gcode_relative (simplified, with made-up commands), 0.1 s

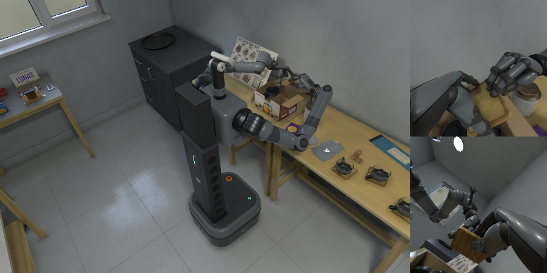R 571 -34 1010, -9 91 -41, -5 40 91, 5, tips 17 35 124, 24 57 125, 6 56 125, -14 43 56. L 573 12 990, 2 -43 -90, -100 0 -2, 68, tips 16 12 122, 29 -101 125, 6 -44 64, -13 -42 57. Base. Camera -653 -1007 2055, 36 63 -69, 80 -58 -11

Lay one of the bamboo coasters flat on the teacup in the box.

T1 G91 G1 X0.0 Y0.0 Z0.0 A0.0 B0.0 C0.0 S7.6
T1 M100 (thumb) -0.2 -1.8 -0.6
T2 G91 G1 X0.0 Y0.0 Z0.0 A0.0 B0.0 C0.0 S52.5
